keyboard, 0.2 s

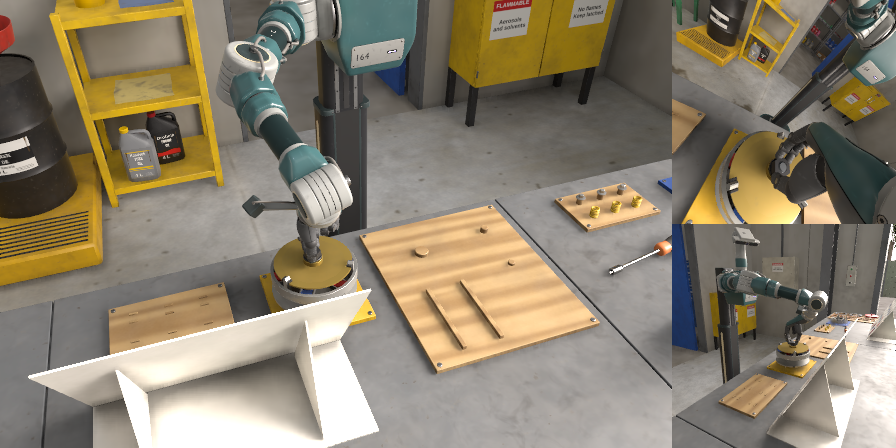R -64 686 802, -1 100 0, -12 0 99, 19, tips 16 31 124, 24 64 125, 5 66 125, -10 43 55, -22 42 51. Base. Camera 1670, -2 62 79, 100 3 0

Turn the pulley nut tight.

> a2 e24 x15
